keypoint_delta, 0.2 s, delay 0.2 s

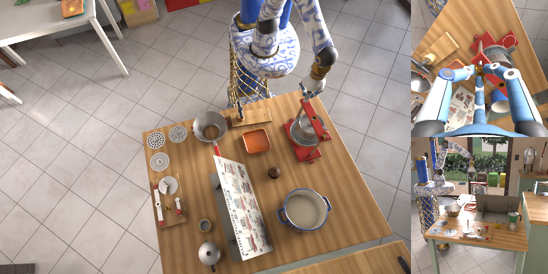R 352 981 641, -1 100 1, 55 1 -83, 13, tips 0 -12 145, 13 8 146, -13 8 145. Base. Camera 1264, -10 90 42, 99 11 0

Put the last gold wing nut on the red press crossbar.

R497504502514501491500500512t500513493i481490489m518493491 B500500500
